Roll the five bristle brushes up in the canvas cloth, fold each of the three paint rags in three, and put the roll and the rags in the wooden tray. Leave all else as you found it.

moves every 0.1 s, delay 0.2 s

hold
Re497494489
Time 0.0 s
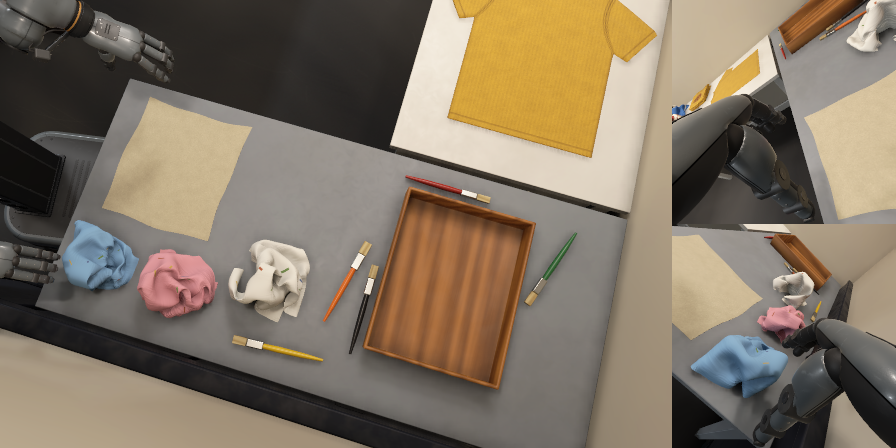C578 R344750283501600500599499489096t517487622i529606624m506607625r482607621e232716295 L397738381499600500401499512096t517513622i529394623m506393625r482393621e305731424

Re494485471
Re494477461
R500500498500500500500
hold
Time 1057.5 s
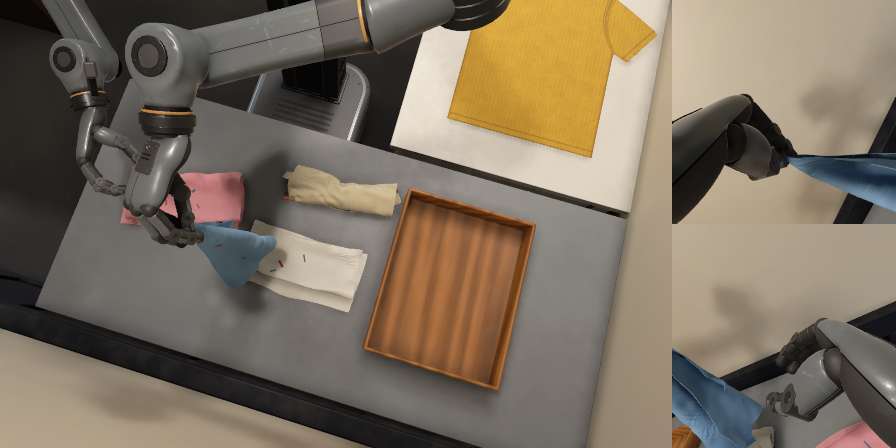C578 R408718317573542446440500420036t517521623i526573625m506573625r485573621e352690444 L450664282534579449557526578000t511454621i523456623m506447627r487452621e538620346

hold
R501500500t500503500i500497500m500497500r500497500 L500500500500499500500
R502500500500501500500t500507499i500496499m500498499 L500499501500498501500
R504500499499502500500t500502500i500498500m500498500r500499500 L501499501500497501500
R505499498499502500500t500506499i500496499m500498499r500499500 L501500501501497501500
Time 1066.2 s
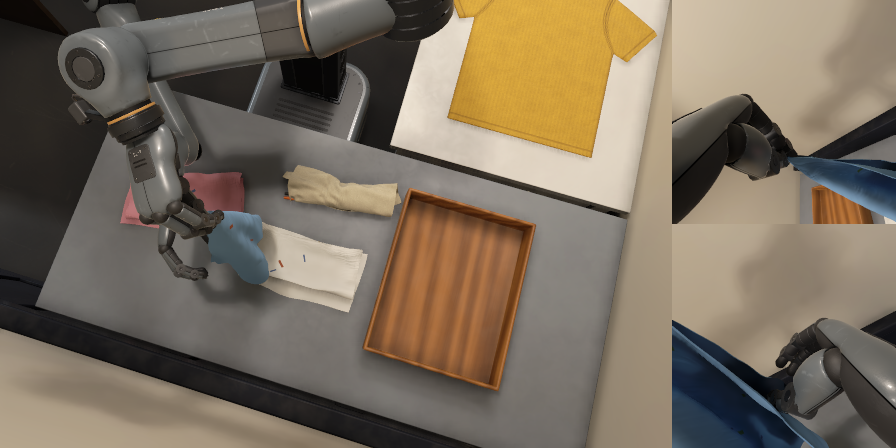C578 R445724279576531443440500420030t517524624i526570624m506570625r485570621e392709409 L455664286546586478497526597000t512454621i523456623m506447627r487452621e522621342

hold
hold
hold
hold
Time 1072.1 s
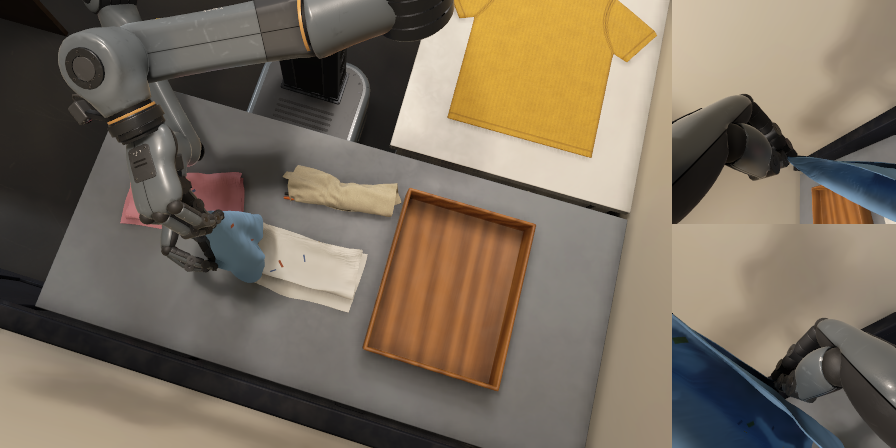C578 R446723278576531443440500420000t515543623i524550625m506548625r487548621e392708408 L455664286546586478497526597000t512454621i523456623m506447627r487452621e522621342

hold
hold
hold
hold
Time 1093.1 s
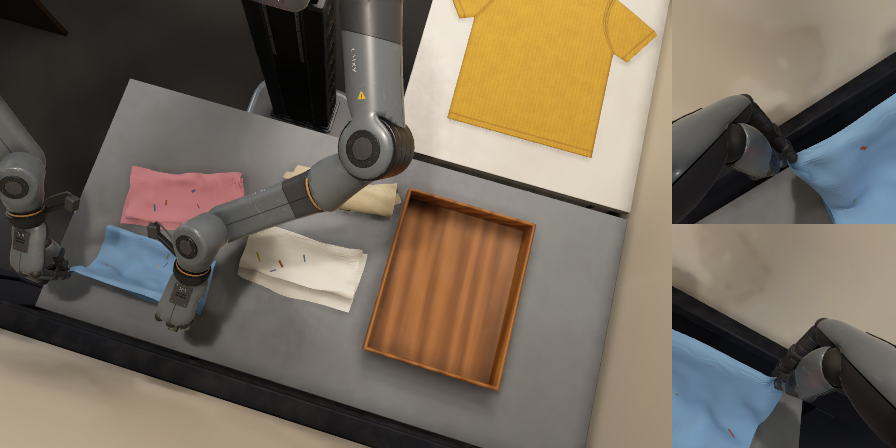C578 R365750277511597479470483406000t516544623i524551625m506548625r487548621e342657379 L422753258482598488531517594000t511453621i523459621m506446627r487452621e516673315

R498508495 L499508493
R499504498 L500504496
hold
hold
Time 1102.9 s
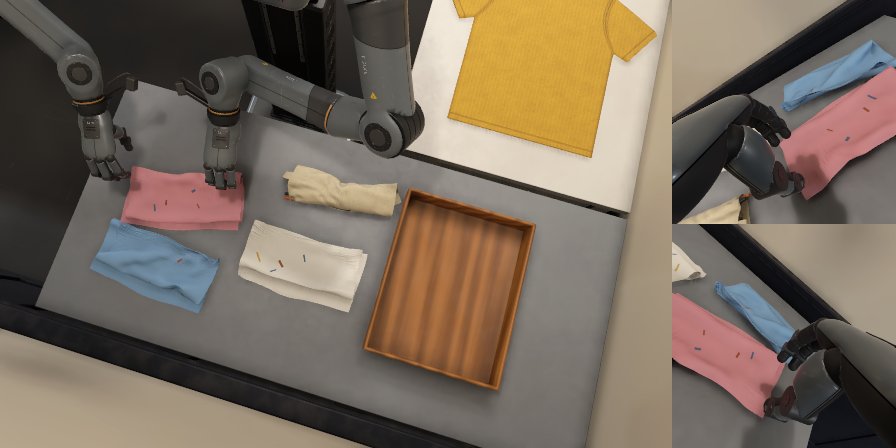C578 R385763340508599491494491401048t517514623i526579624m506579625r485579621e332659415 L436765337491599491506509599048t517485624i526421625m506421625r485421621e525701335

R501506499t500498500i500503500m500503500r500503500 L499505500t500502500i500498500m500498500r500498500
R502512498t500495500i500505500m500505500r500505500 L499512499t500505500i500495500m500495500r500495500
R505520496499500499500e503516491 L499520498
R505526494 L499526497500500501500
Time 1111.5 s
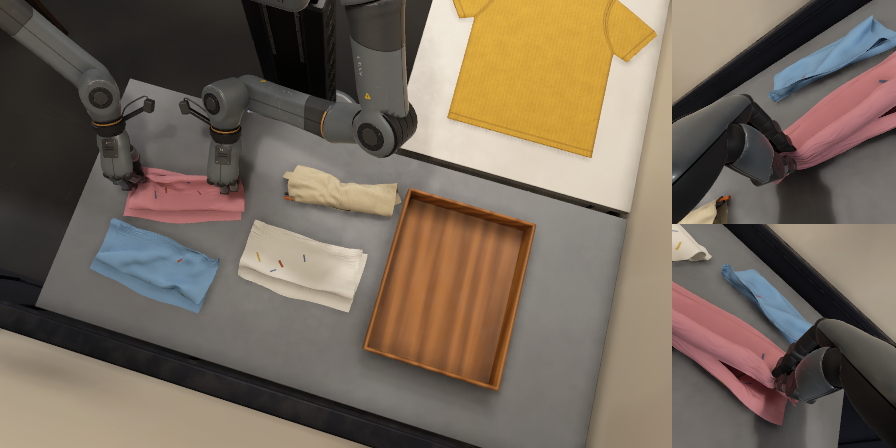C578 R388777335506600493494493400000t515543623i524554625m506557624r487549621e336671406 L435778334493600493506507600000t516465624i524449625m506449625r487453621e523703337

R500504503 L500500500
R500506506
R500508507
R500509508
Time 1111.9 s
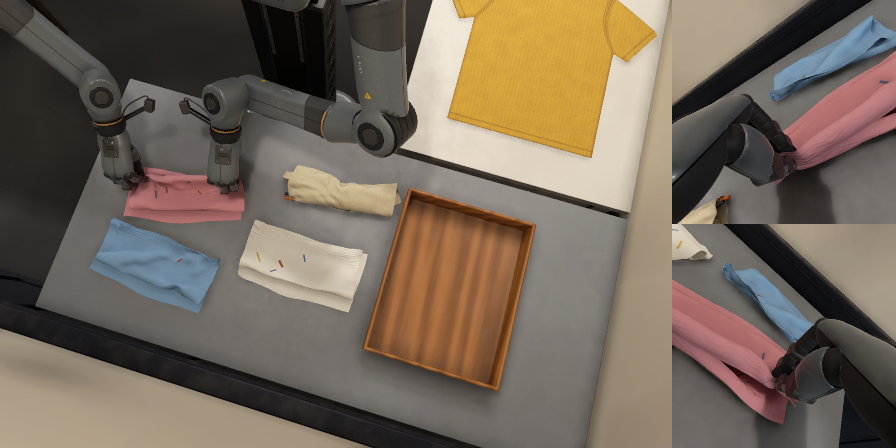C578 R388778336506600493494493400000t515543623i524554625m506557624r487549621e336672407 L435778334493600494506507600000t516465624i524449625m506449625r487453621e523703337

R500508508
R500507507
R500505504
R500502502
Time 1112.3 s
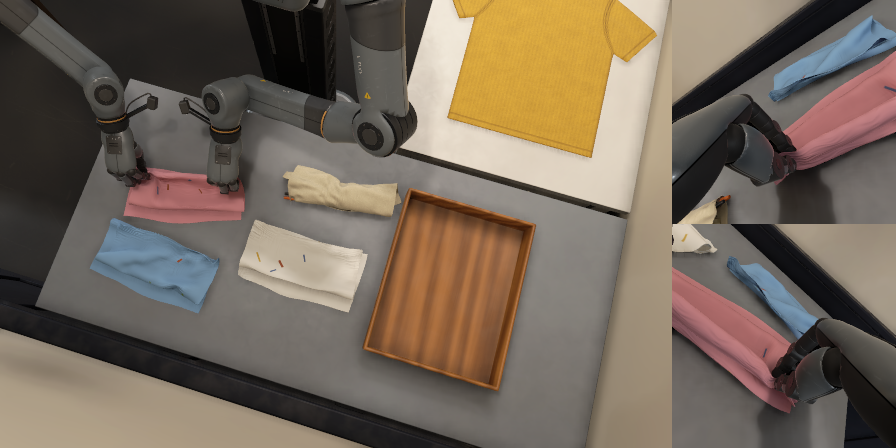C578 R388781339506600492494493400000t515543623i524554625m506557624r487549621e336674408 L435778334493600494506507600000t516465624i524449625m506449625r487453621e523703337

hold
hold
hold
Rt504521491i499485494m500495498r500502500
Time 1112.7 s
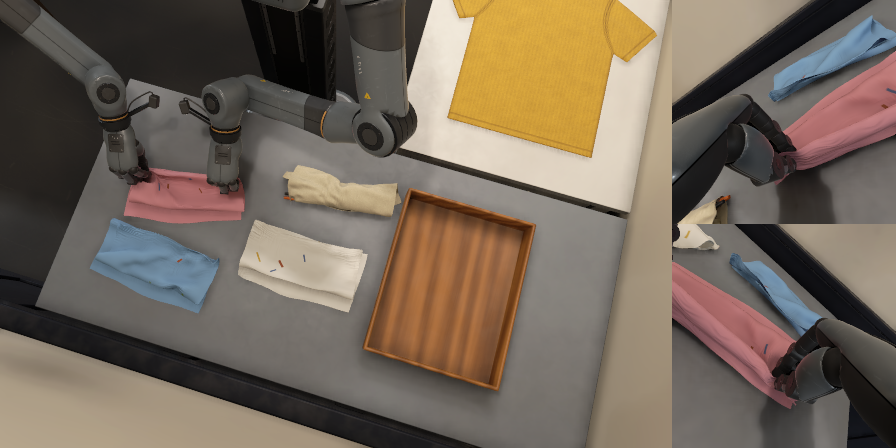C578 R388783340506600492494493400000t515543623i524554625m506557624r487549621e337675409 L435778334493600494506507600000t516465624i524449625m506449625r487453621e523703337

Rt503506497i500497498m500501499r499509501
Rt502489500i501510499m500509500r499513500
Rt502483501i502517500m500511500r499516500
Rt502481501i501514499
Rt500489501i501507500r499507500
Rt500497500i500500499
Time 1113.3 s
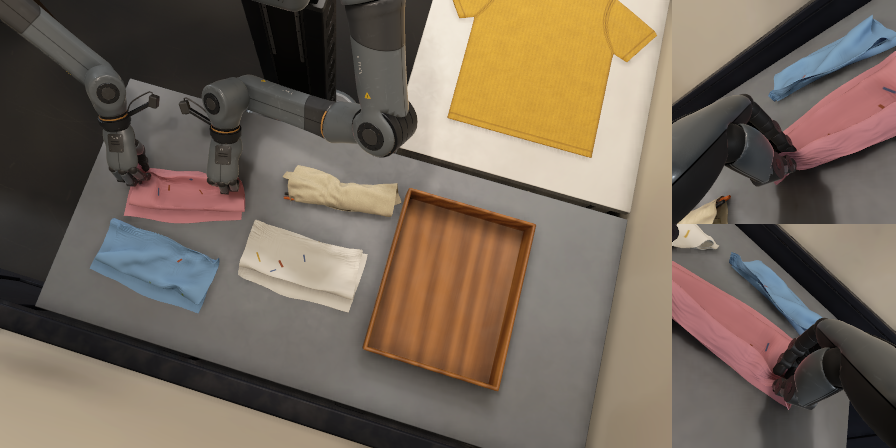C578 R388783340506600492494493400011t517535623i525562625m506564624r486561621e337675409 L435778334493600493506507600000t516465624i524449625m506449625r487453621e523703337

Ri500499500
R501500501
hold
R500500502
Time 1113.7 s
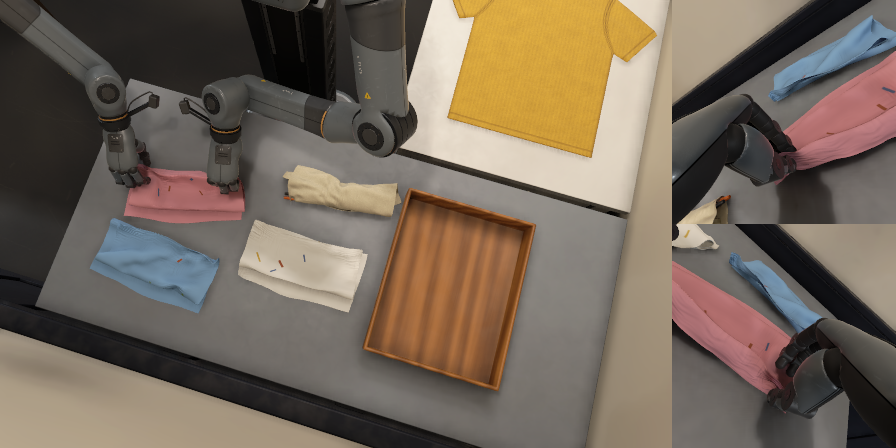C578 R388783340506600492494493400027t517525624i525568624m506568624r486568621e337675409 L435778334493600493506507600000t516465624i524449625m506449625r487453621e523703337

R500500502
R500500502
R500500502
R500500502
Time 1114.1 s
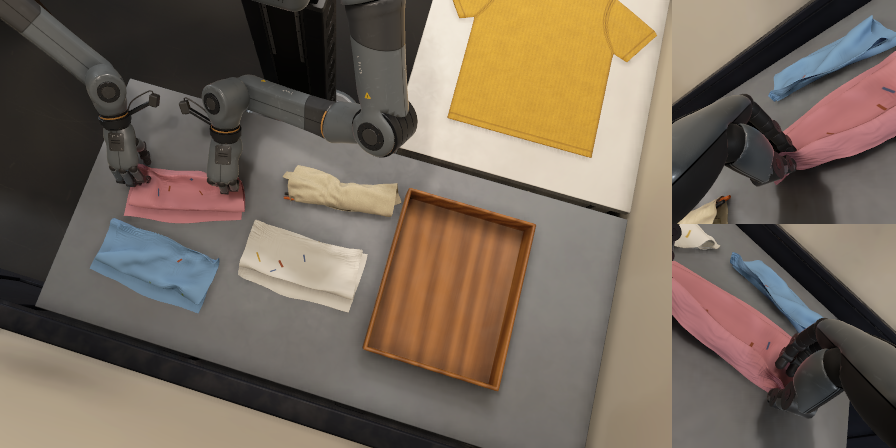C578 R388783341506600492494493400026t517525623i525568624m506568624r486568621e337675409 L435778334493600493506507600000t516465624i524449625m506449625r487453621e523703337

R500500502
R500500502
hold
hold
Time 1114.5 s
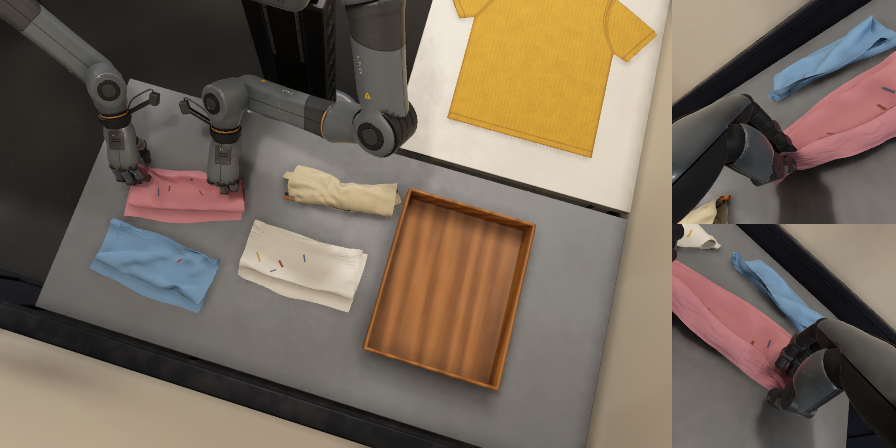C578 R388783342506600492494493400026t517525623i525568624m506568624r486568621e337675410 L435778334493600494506507600000t516465624i524449625m506449625r487453621e523703337

hold
R500498501t500494500i501506500m500506500r499506500
R500496501t500488500i501511500m500512500r499512500
R501493501t500488500i501511500m500512500r499512500
R501491500
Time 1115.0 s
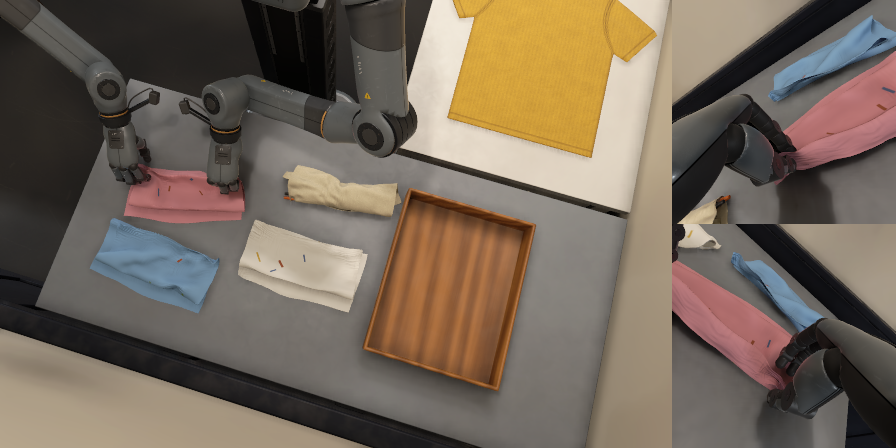C578 R388782342506600492494493400032t517523624i526571624m506571625r485572621e336674410 L435778334493600494506507600000t516465624i524449625m506449625r487453621e523703337

R501491500
R500492499
R499495495
R500497492e500498492
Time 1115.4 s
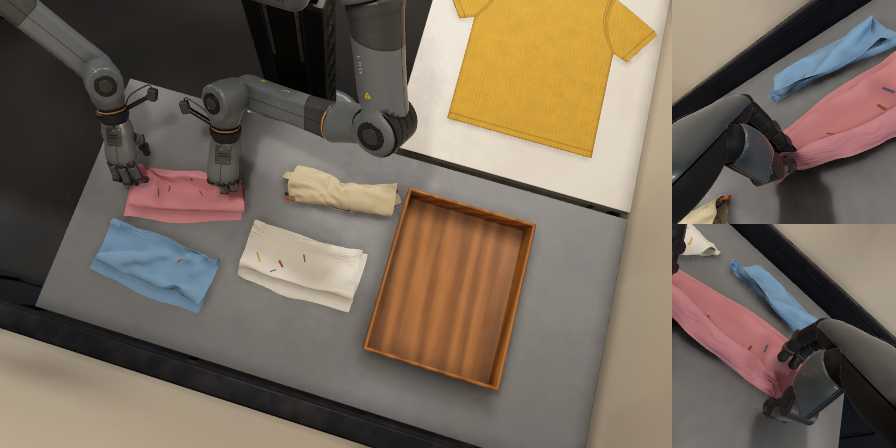C578 R389779342506600492494493400051t517513624i527580624m506581625r484581621e336672411 L435778334493600493506507600000t516465624i524449625m506449625r487453621e523703337

R500499490
R499499489
R499499489
R499499490
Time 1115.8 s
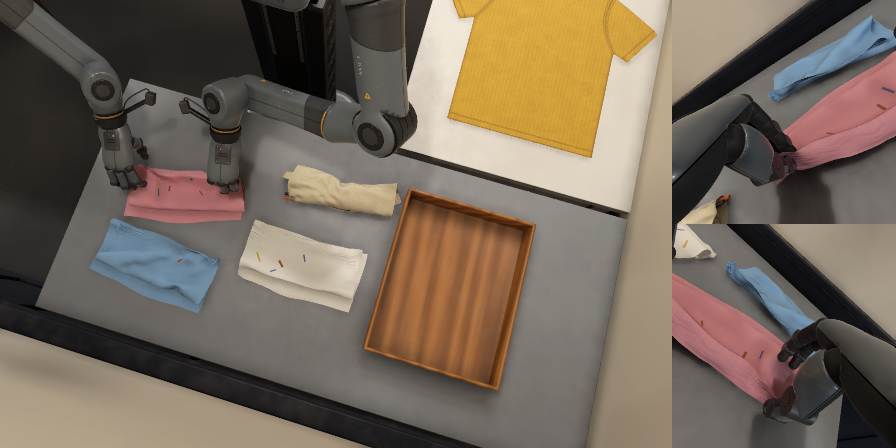C578 R388778340506600493494493400052t517513623i527580624m506581625r484581621e335671409 L435778334493600494506507600000t516465624i524449625m506449625r487453621e523703337

R500499492
R500500495
R500500498
hold
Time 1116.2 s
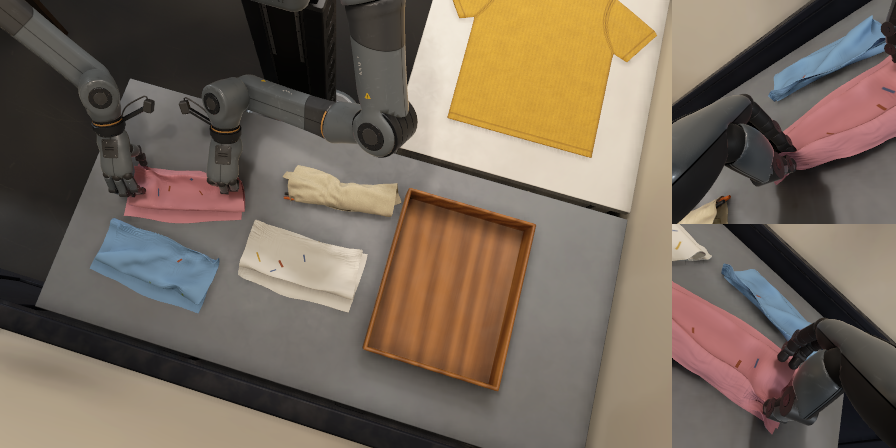C578 R388777335506600493494493400052t517513623i527580624m506581625r484581621e336671407 L435778334493600493506507600000t516465624i524449625m506449625r487453621e523703337

hold
R500500500
hold
R500502499501500500500
R501505499
R501509498502500500500
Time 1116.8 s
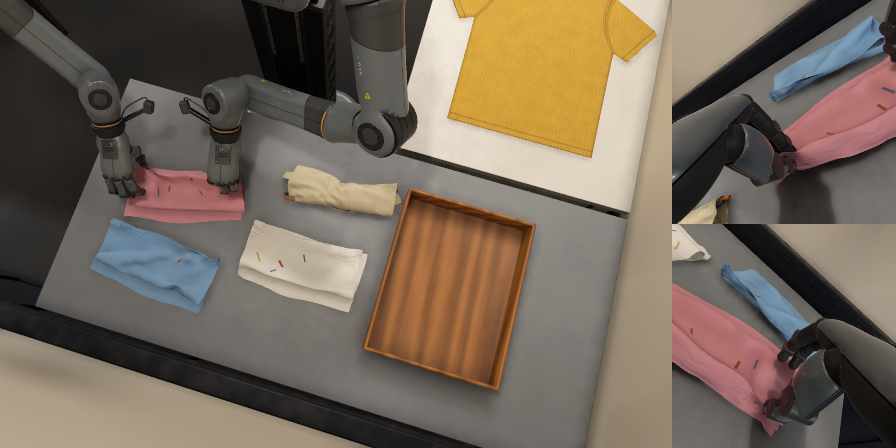C578 R388777335506600493494493400052t517513623i527580624m506581625r484581621e336671406 L435778334493600493506507600000t516465624i524449625m506449625r487453621e523703337

R501511498503500500500
R501511498
R500510499502500500500
R501508499
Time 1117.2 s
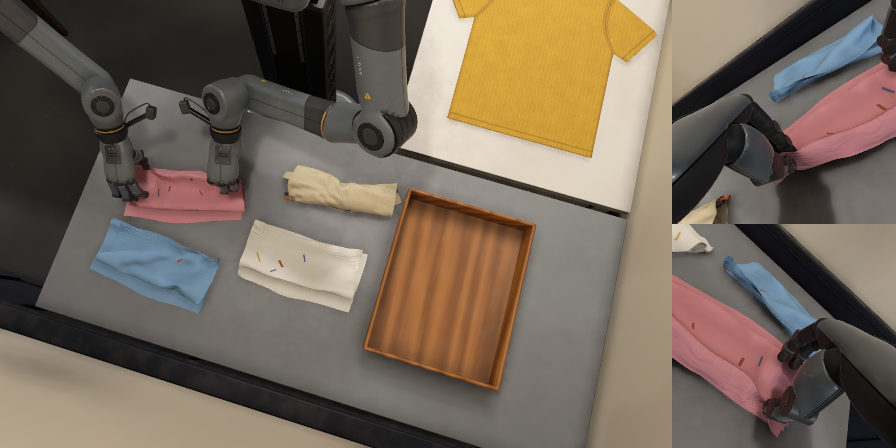C578 R389781334506600496495496400052t517513623i527580624m506581625r484581621e337674404 L435778334493600493506507600000t516465624i524449625m506449625r487453621e523703337

R500506499
R500504500
R500502500
R500501500
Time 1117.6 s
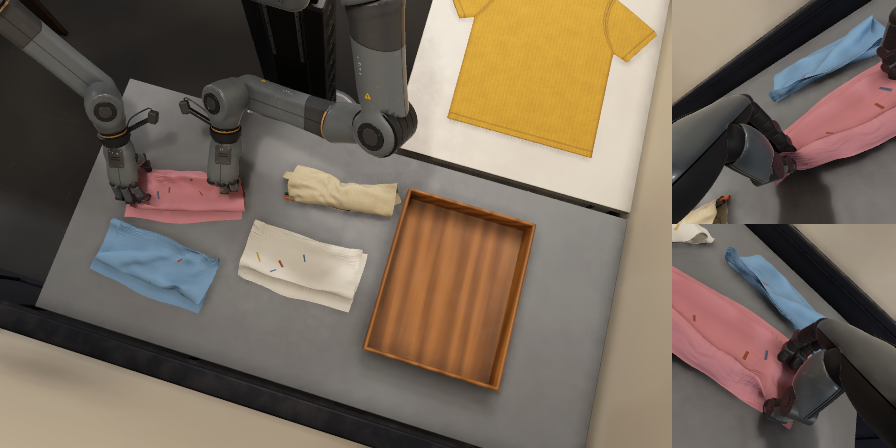C578 R388785334506600498494498400052t517512624i527580624m506581625r484581621e338676403 L435778334493600494506507600000t516465624i524449625m506449625r487453621e523703337

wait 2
R500501500
hold
R500502500
hold
R500502501
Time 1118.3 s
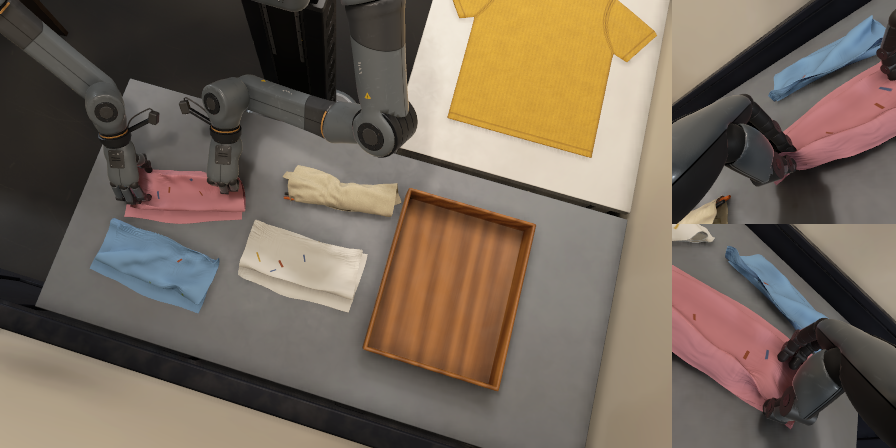C578 R389785333506600497494498400052t517512624i527580624m506581624r484581621e338677403 L435778334493600493506507600000t516465624i524449625m506449625r487453621e523703337

hold
Rm500500501
hold
Rt500504500i500497500m500498501r500497500
Rt500505500i500495500m500495500r500495500
Rt500505500r500495500
Rt500504500i500495500m500495500r500495500
Rt500504500i500496500m500495500r500495500
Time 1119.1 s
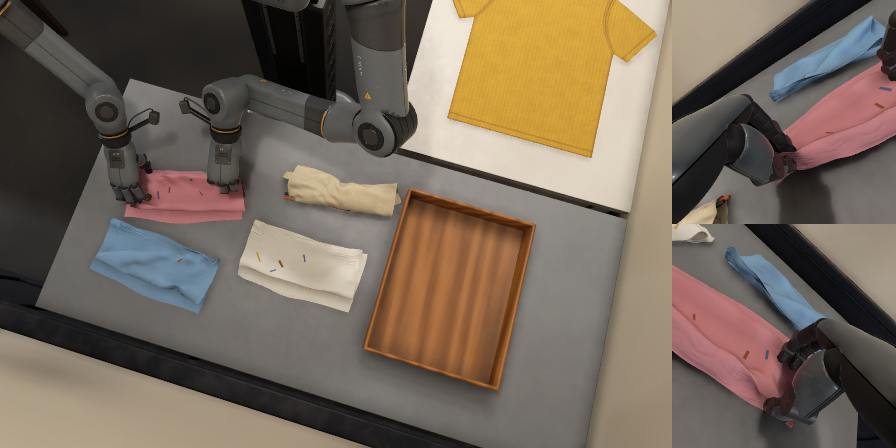C578 R389785333506600497494497400048t517515624i526578624m506580625r485579621e338677403 L435778334493600493506507600000t516465624i524449625m506449625r487453621e523703337

Rt500504500i500496500r500495500
Rt500504500i500496500m500495500r500494500
Rt500504500i500496500r501494500
Rt500504500i500496500m500496500r501494500
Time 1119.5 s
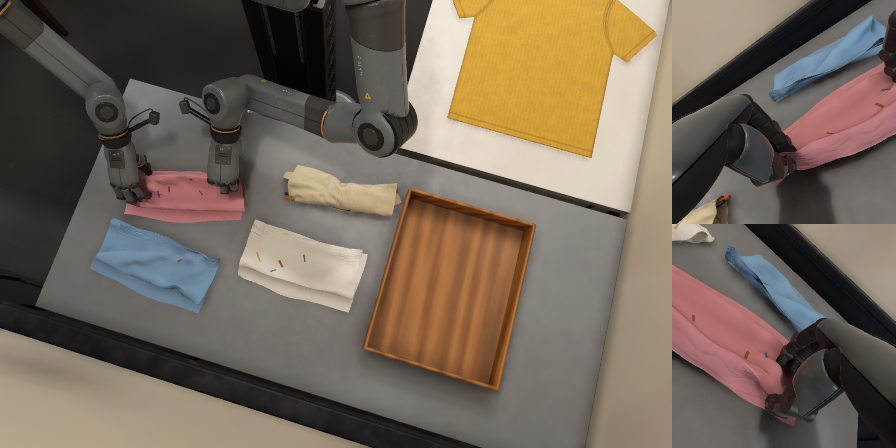C578 R389785333506600497495497400038t517519624i526573624m506575624r485573621e338677403 L435778334493600493506507600000t516465624i524449625m506449625r487453621e523703337

Rt500504500i500496500m500496500r501494500
Rt500505500i500496500m500496500r501494500
Rt500505500i500496500m500496500r501494500
Rt500505500i500496500m500496500r501494500
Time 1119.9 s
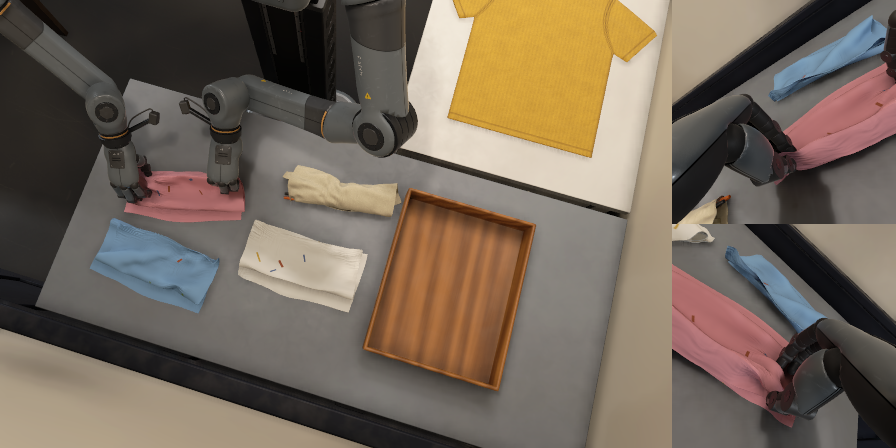C578 R389785333506600497495497400031t517522624i525568625m506572624r486566621e338677403 L435778334493600493506507600000t516465624i524449625m506449625r487453621e523703337

Rt500506500i500495500m500496500r501494499
Ri500495500m500496500r501494499
Rt500507499i500495500m500496500r501494500
Rt500507499i499494500m500496500r500495500
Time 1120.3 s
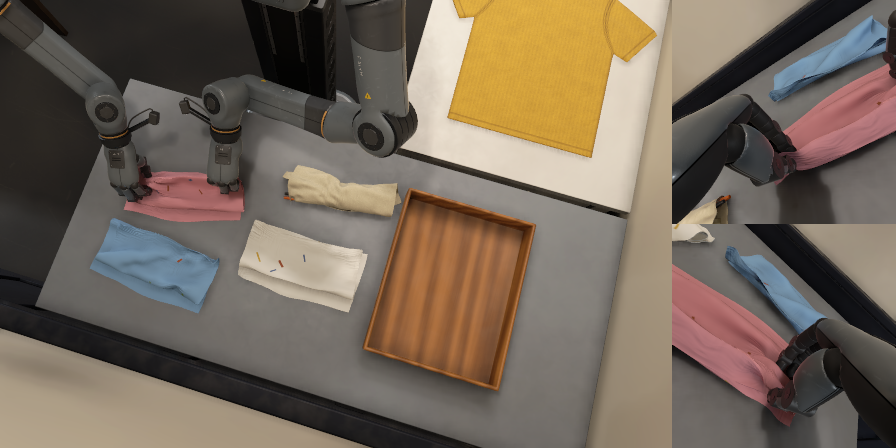C578 R389785333506600497495497400023t517526624i525563625m506568624r486558621e338677403 L435778334493600493506507600000t516465624i524449625m506449625r487453621e523703337

Rt500507499i499494499m500496500r500495500
Rt500506499i499493499m500496500r501494499
Rt500502499i499493499m500496500
Rm500496501
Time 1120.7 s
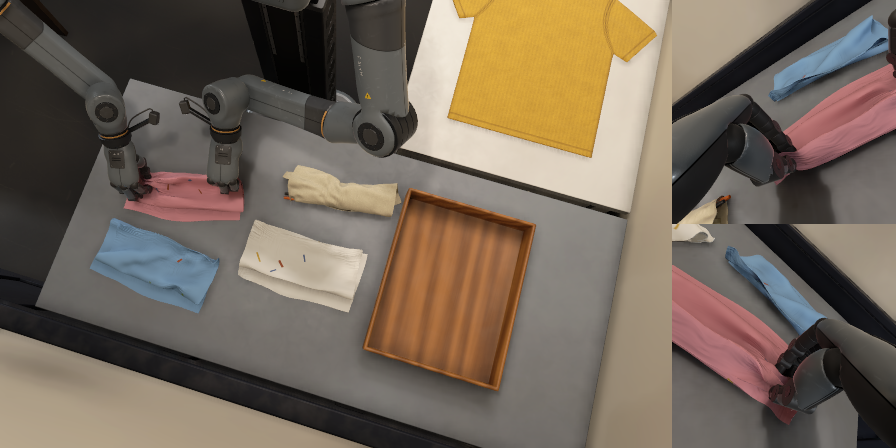C578 R389785333506600497495497400015t517530624i524558625m506565624r487552621e338677403 L435778334493600493506507600000t516465624i524449625m506449625r487453621e523703337

Ri499493499m500496500r500498500
Rt500503500i499494499m500495500
Rt500503500i499494499m500495500
Ri500499499m500495500
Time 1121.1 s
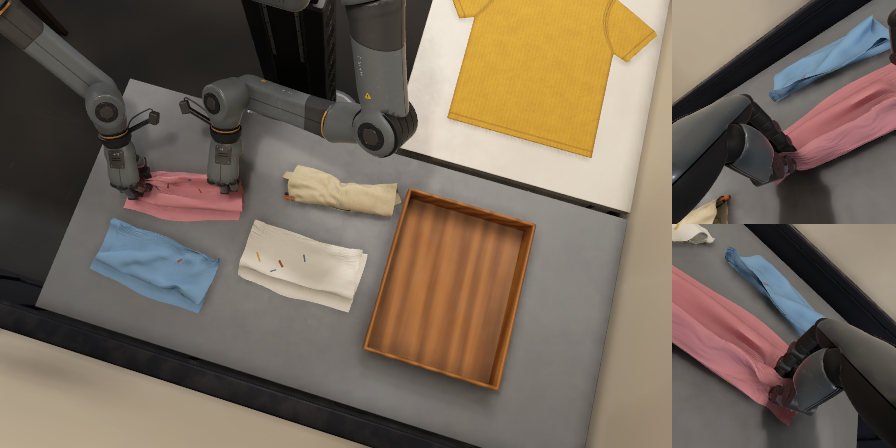C578 R389785333506600497495497400013t517528624i524554625m506561625r487548621e338677403 L435778334493600493506507600000t516465624i524449625m506449625r487453621e523703337

Rm500494500
Rm500494499
Rt501510498i500494498m500498499
Rt502521495i499489496m500496498
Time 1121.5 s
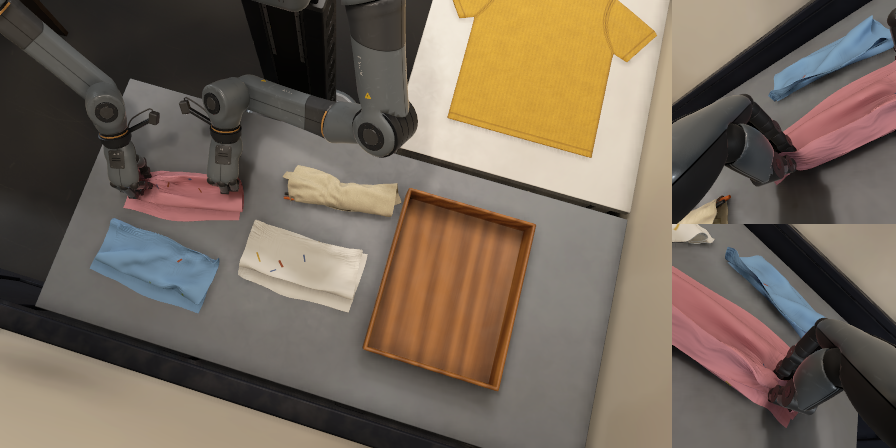C578 R389785333506600497495497400010t517527625i524551625m506557625r487547621e338677403 L435778334493600493506507600000t516465624i524449625m506449625r487453621e523703337

Rt503530490i499485493m500494496
Rt503531488i499484492m500492496
Rt503530488
hold
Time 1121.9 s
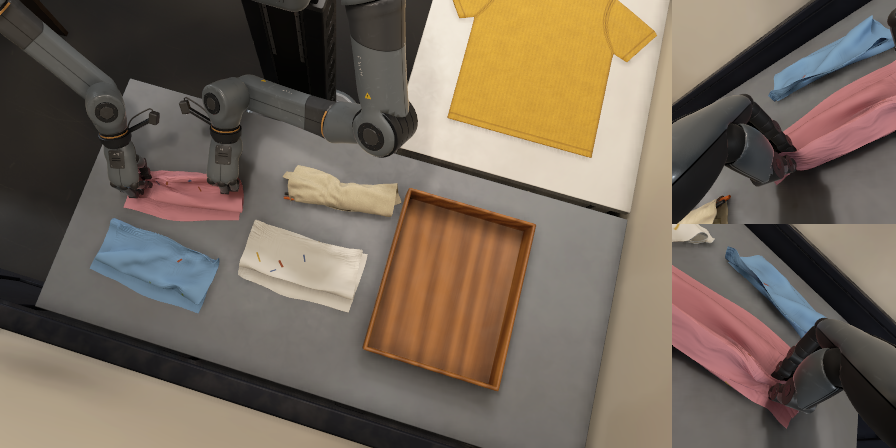C578 R389785333506600497495497400005t517530624i524549624m506555624r487548621e338677403 L435778334493600493506507600000t516465624i524449625m506449625r487453621e523703337

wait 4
R499502502
hold
R500502503
Re500499498
hold
R500502502
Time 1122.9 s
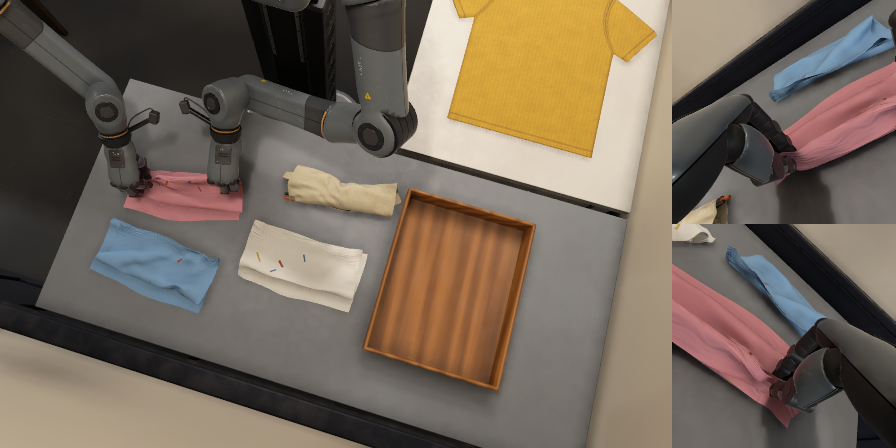C578 R389785334506600497495497400002t517533624i524550625m506554623r487549622e338677403 L435778334493600493506507600000t516465624i524449625m506449625r487453621e523703337

hold
R500501503
hold
hold
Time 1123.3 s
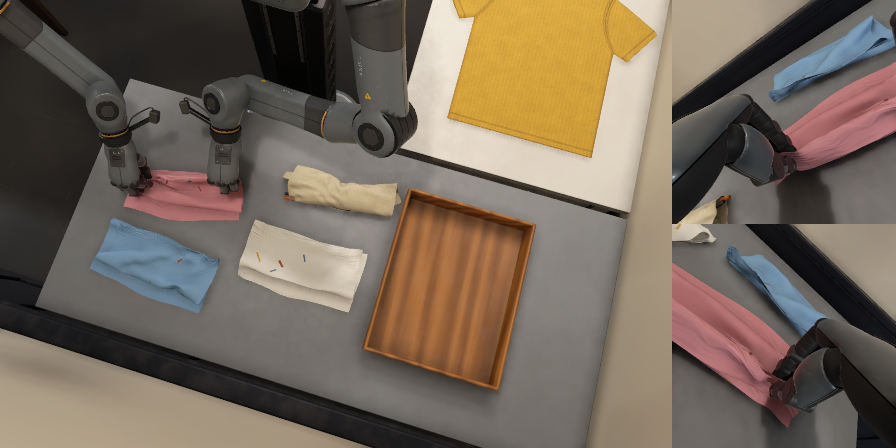C578 R389785334506600497495497400002t517533624i524550625m506553623r487549622e338676403 L435778334493600493506507600000t516465624i524449625m506449625r487453621e523703337

R500501502
hold
hold
hold
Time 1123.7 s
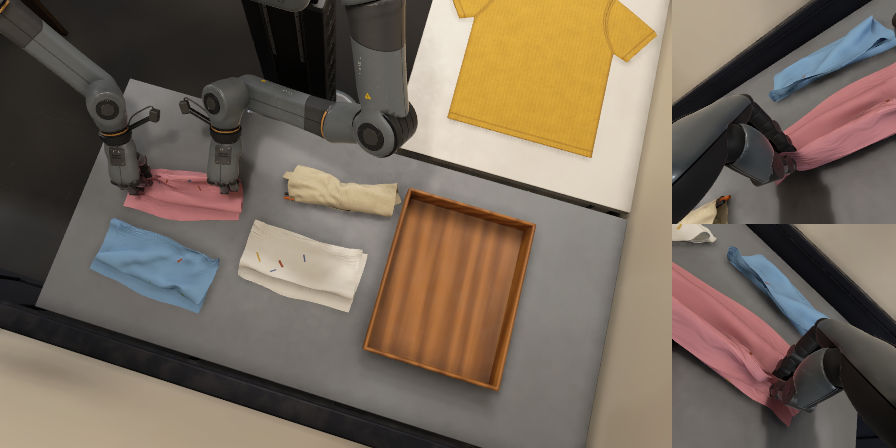C578 R389785335506600497494498400002t517533624i524550625m506553623r487549622e338676403 L435778334493600494506507600000t516465624i524449625m506449625r487453621e523703337

R500499501
R500497501
R499494500
R499491500
R499489499
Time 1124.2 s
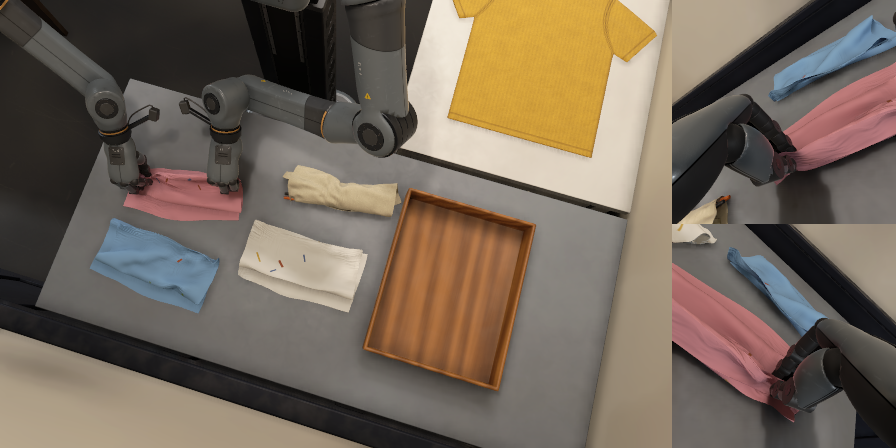C578 R389784335506600497494498400001t517533624i524550625m506552623r487549622e338676403 L435778334493600493506507600000t516465624i524449625m506449625r487453621e523703337

R500489499
R500490500
R500490500
R500492499
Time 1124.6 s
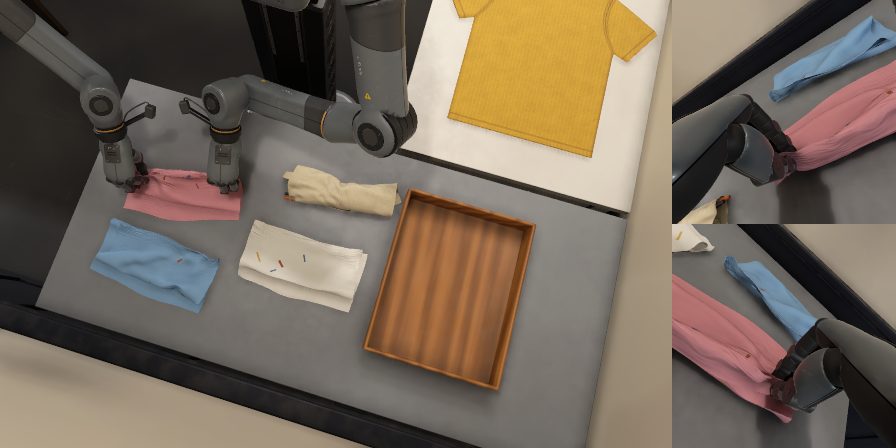C578 R388780335506600497494498400001t517533624i524550625m506552623r487549622e337672404 L435778334493600494506507600000t516465624i524449625m506449625r487453621e523703337

R500494499
hold
hold
hold
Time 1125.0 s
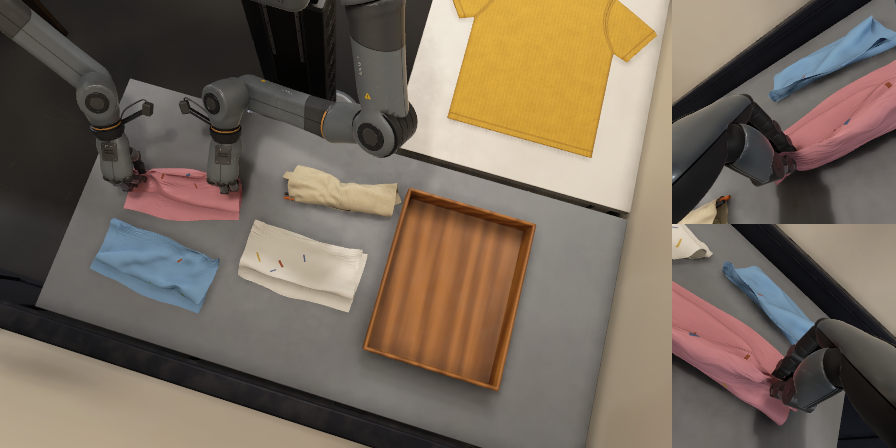C578 R388776335506600497494498400001t517533624i524550625m506552623r487549622e336670404 L435778334493600493506507600000t516465624i524449625m506449625r487453621e523703337

hold
R500503501
R500506501
R501509501
R501512501e503507496
R501513501
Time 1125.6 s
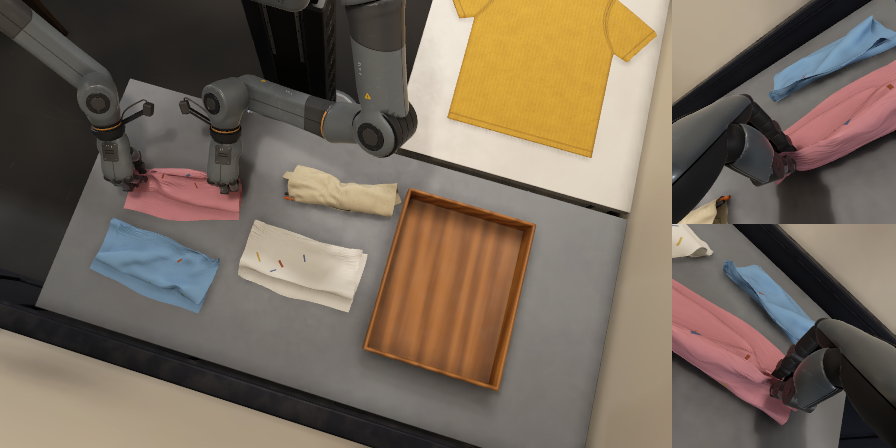C578 R388778335506600498495498400001t517533624i524550625m506552623r487549622e336671405 L435778334493600494506507600000t516465624i524449625m506449625r487453621e523703337

R500511500
R500509500
R500507501
R500504501
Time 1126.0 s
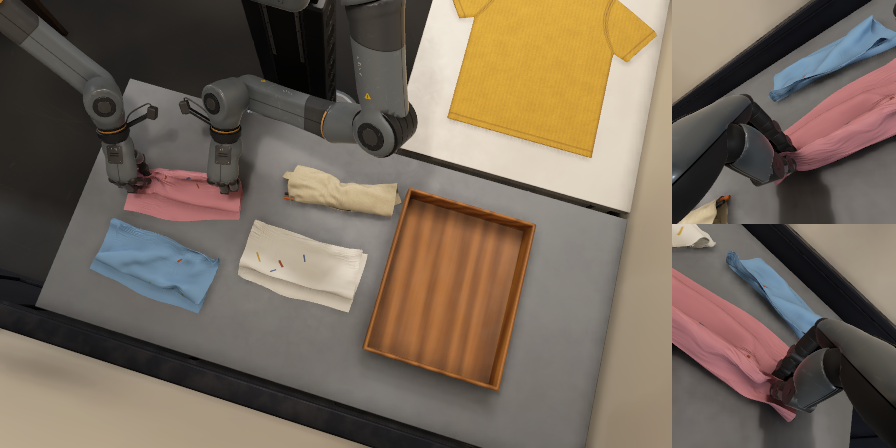C578 R389783335506600497494498400001t517533624i524550625m506552623r487549622e337674403 L435778334493600494506507600000t516465624i524449625m506449625r487453621e523703337

R500503500
hold
hold
hold
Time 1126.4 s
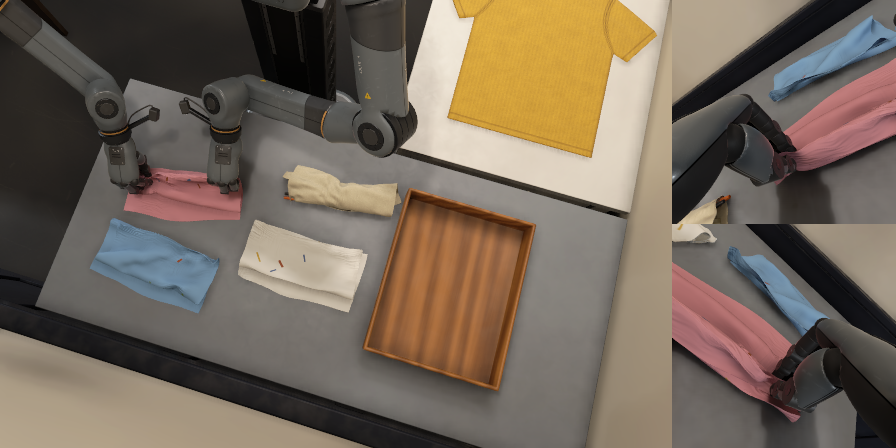C578 R389785335506600497494498400001t517533624i524550625m506552623r487549622e338676403 L435778334493600493506507600000t516465624i524449625m506449625r487453621e523703337

Rt502523492i499487495m500499500r500502500
R500501499t500504498i501507501m500514502r499511501
Rt500481501i502526502m500528503r497529502
R499502498t500473500i503535500m500531502r497530500
Rt500471500i503532498m500526500
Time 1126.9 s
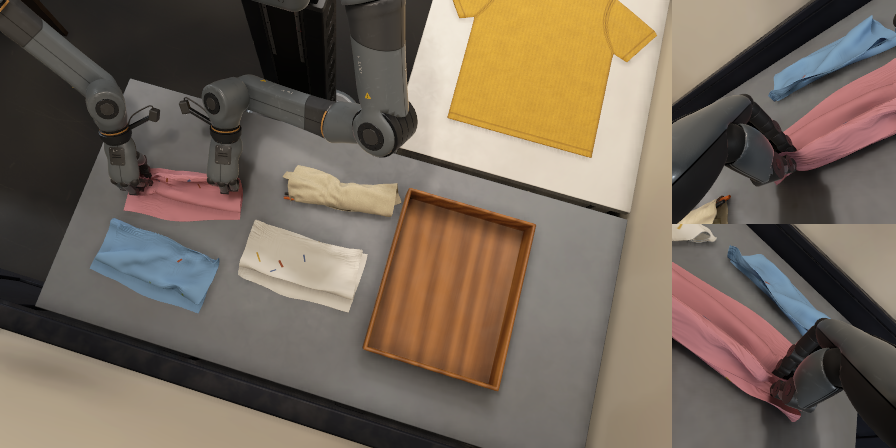C578 R389785335506600497494498400006t517534623i524553625m506559624r487556622e338676403 L435778334493600493506507600000t516465624i524449625m506449625r487453621e523703337

R500502499t500484499i502524495m500520498r499510498
Rt500495499i501508498m500515498r499507498
R500501498t500501500i500499500
Rm500504500
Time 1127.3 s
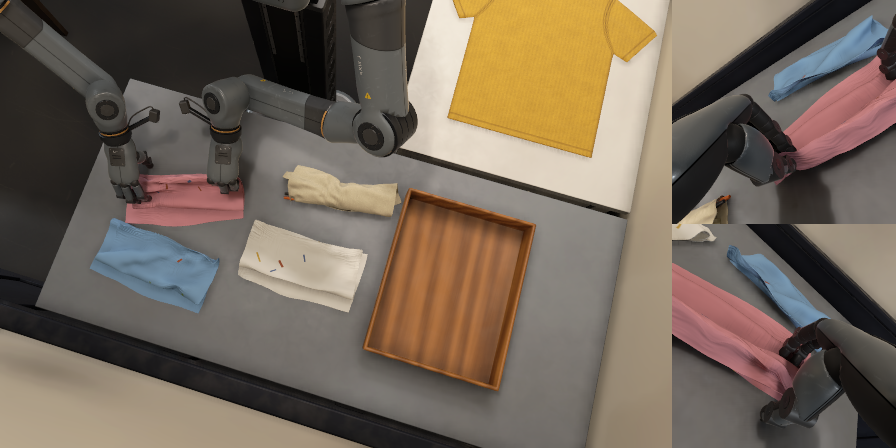C578 R389786335506600497494498400069t517505623i528591623m506590623r484583622e338676403 L435778334493600493506507600000t516465624i524449625m506449625r487453621e523703337

R500500498i500496501m500501501r500501500
Rm500498501
R499501499m500497502
R499501498m500496501
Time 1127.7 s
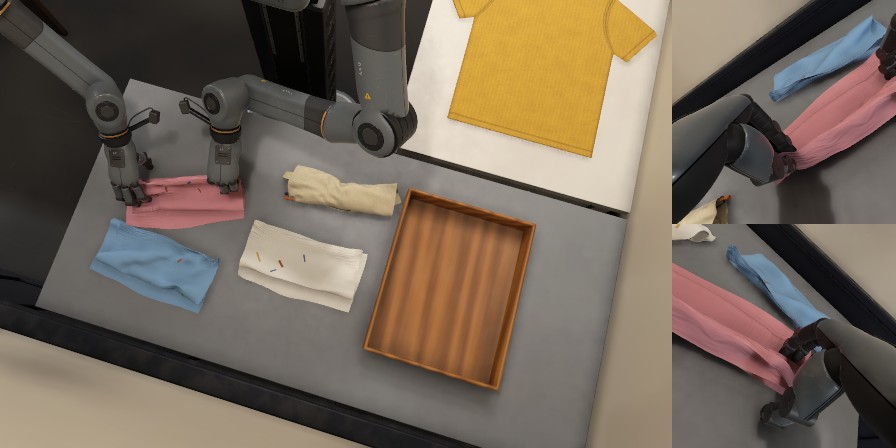C578 R389786334506600497494498400068t517507624i527587624m506594623r484587621e338677403 L435778334493600493506507600000t516465624i524449625m506449625r487453621e523703337

Rm500496501
Rm500496501
R500502499m500495501
hold
